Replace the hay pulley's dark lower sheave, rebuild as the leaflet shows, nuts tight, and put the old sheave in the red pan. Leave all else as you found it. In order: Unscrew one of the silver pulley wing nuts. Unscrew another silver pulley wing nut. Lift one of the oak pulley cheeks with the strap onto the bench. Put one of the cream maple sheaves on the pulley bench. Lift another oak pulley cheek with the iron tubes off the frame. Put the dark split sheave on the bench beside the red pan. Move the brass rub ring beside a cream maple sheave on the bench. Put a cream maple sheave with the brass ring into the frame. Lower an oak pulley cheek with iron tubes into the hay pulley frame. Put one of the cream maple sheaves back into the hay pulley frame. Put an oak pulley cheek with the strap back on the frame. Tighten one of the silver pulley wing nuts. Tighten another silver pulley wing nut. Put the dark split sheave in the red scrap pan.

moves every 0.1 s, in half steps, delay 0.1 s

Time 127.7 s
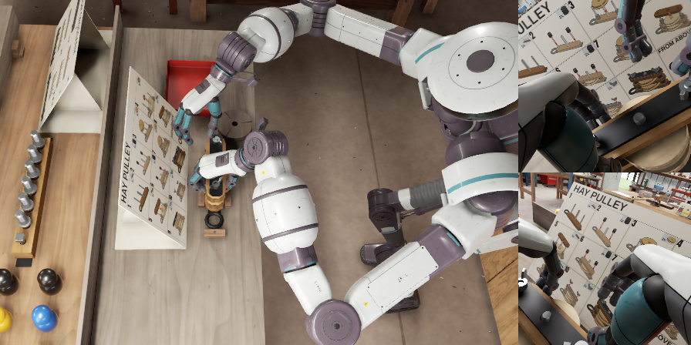C559 R488841482501594465410485459044t524529653i533593654m509593654e575836598 L501852447500600500600500505049t522476653i534407655m509407654e572833348

Rt482480499
Rt482479498
R496508504t481478498
R490508493t481478498 Lt504463490i498521496m498519495
R487506485t482479498 Lt502482497i499510499m499510498
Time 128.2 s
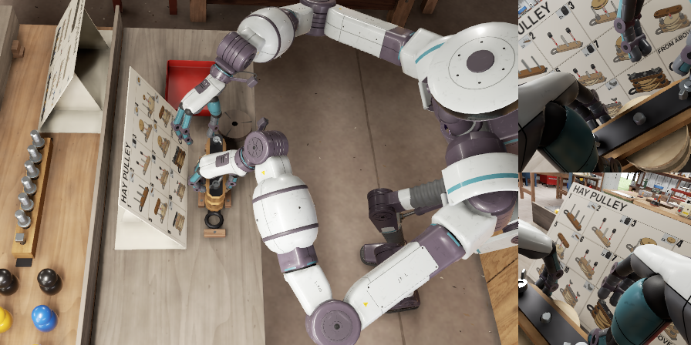C559 R487841481501594465410486459049t521524653i533593654m509593654e573836597 L501852447499600500600500505049t522476653i534407655m509407654e572833348

R487500482t484481498i500502500m500501500 Lt500501500i500501500m501500500
R491486489t489481497i500505500m500505500 Li499500500m501500500
R497472497t494482497i500508500m500508500 Li500499500m501499500
R501472501t499483497i500510500m500510500 L503500500t500499500m500499500
R503486500t504487499i500508500m500508500 Lt500501500i500499500m500499500
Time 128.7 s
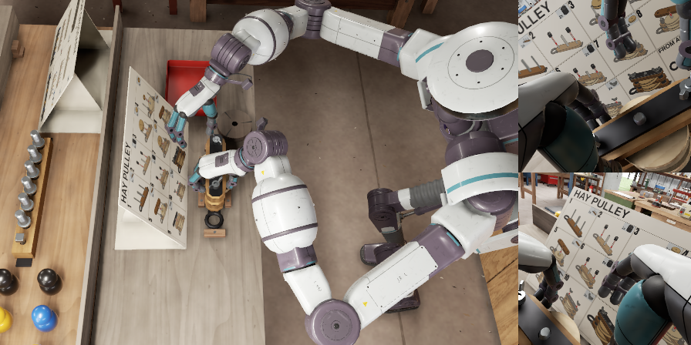C559 R484837478501594466410486458077t507501651i533599654m509600654e570834594 L501852447500600500600500505054t522479653i534404655m510404655e572833348

Rt512506502 L501488501t500505500i500496500m500496500
Rt513514503 L500470500t500508500i499492499m499492499
Rt510515502 L500450500t499510500i499488499m499488499
L497436497t499501500i499498500m499497500e489464503
R501496501 L497446494503504500500t500493500i500505500m500505500
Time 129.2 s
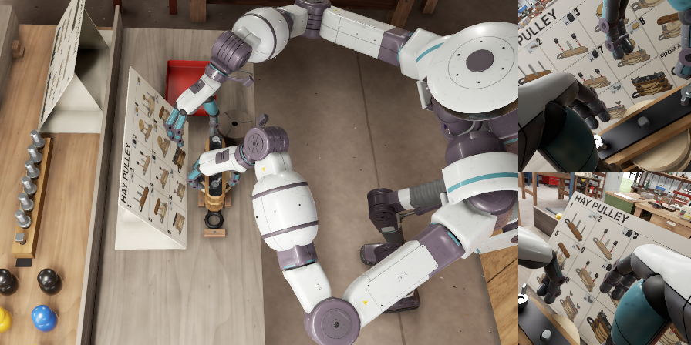C559 R485836478501594466411486458077t521508653i533605654m509606654e570834594 L501844447500600500600500505073t522487653i533394654m509394654e570828348

R503488500503502500500 L494470492509510503500t500493500i500511500m500512500
R507488498506506500500 L494490489513514504500t500495500i500505500m500505500
R511496497507508498500 L495494487513516504500t500497500i500505500m500504500
R518502498511514497500 L495496487513518504500t500497500i500502500
R528502499517522497500 L493496487516518504500t501484497i500508499m500508498
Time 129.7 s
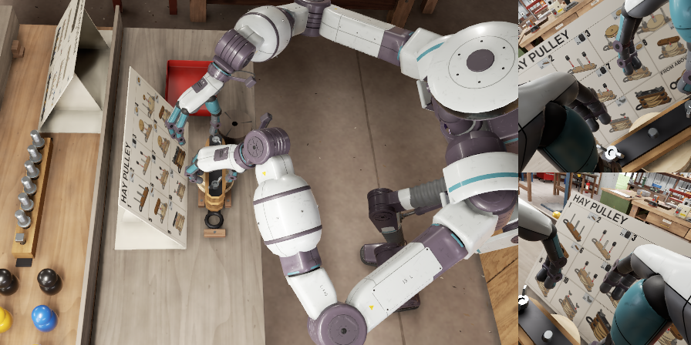C559 R487835478500595470408488462075t521510653i533605654m509606654e569831593 L500838445498600509600503494055t522479653i533404655m509403654e575829342

R535502498523526497500 L493498485518520504500t500499500i500502500m500502500
R537504496525528497500 L491496480520522505500t500491499i500506500m500506499
R537504496525528497500 L490496479520524505500t499508501i500498500m500498501
R537506496525528494500 L490498479520526505500
R530506498522524494500 L491498483520522505500
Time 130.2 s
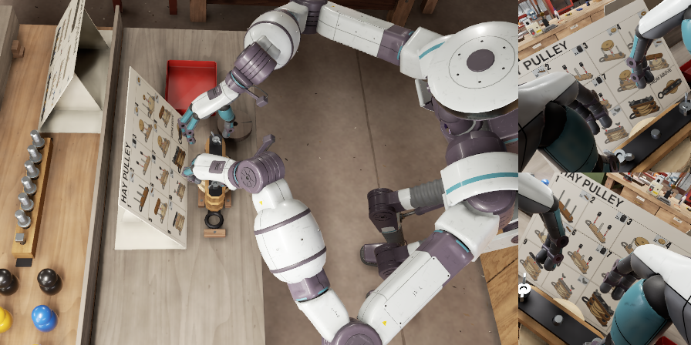C559 R496836478498599489401496485075t521510653i533605654m509606654e563824587 L497836441497597525596510474044t521473653i533408654m509408654e585835333

R523502497517518497500 L493498487516514504500
R514502500511512497500 L496498493510508501500
hold
R501500501503500500500
L500502500500500500500
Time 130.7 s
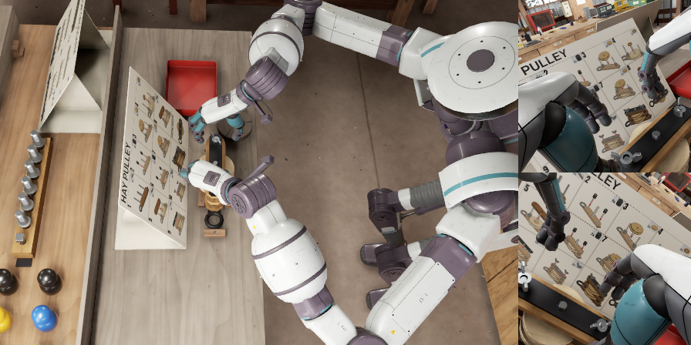C559 R500837479500600500400500497075t521510653i533605654m509606654e560821583 L496836439498594534593514465051t521478653i533406654m509406654e588837331

R500500500
Lt500499500i500499500
R499510501 L494506500i500500501e499496499
R496524504500502500500 L486518503500502500500
R496540504 L484526502
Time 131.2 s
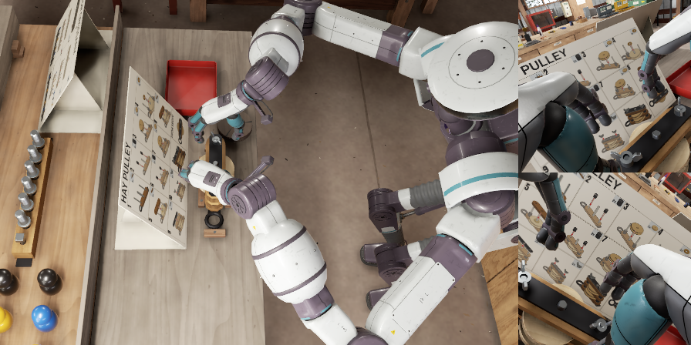C559 R500838479500600500400500497075t521510653i533605654m509606654e560822584 L495837439498594534593514465051t521477653i533406655m509406654e588837331

R497552500t500502500i500499500 L490530502500502500500i500501500
R500552500t500505500i500495500m500496500 L497524500m500501500
R500544500t500506500i500494500m500495500
R500528500t500506500i500494500m500495500
R501512499t500505500i500495500m500495500
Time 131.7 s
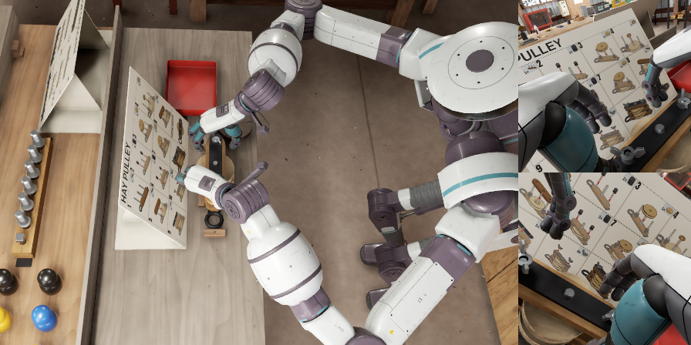C559 R500850479500600500400500497066t521515653i533600654m509602654e562828585 L494842440499594534592514464050t521477653i533407655m509407654e589840332

Rt500504500i500495500m500495500 L499500499
Rt500504500i500500501m500495500
Rt500504500i500501500m500495500 L483500506
Rm500501500 L458500515
Rt500503501 L455500532
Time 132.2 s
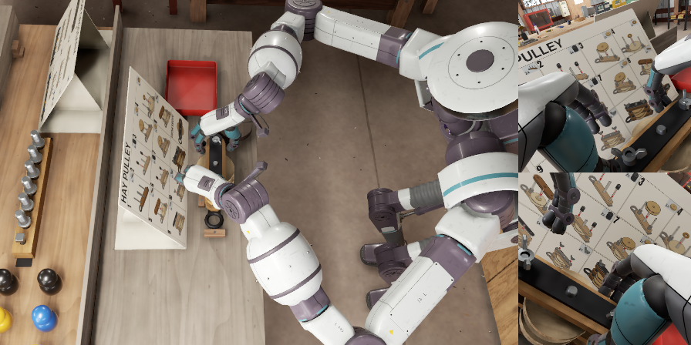C559 R500851479499600500400499498057t522521653i533598655m509597655e562828585 L491842440499594534592514464050t521477653i533407655m509407654e586840334

Rt500503501 L470500552
Rt500503500 L499500559t501498500
Rt500504500 L528500555e488502516
Rt500507499i500496500m500496499 L550500531e507500493
Rt501522495i499489499m500489497 L561500506t503499501
